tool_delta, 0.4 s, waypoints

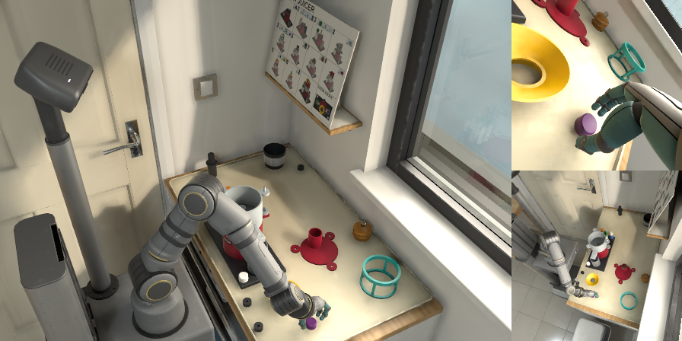R 146 1149 801, 0 100 0, 80 0 59, 44, tips 12 11 105, 18 68 105, 3 68 105. Base. Camera 1177, 0 62 78, 100 0 0

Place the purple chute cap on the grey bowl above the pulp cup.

R501500505500500500494t500505500i500494500m500494500 B500500500
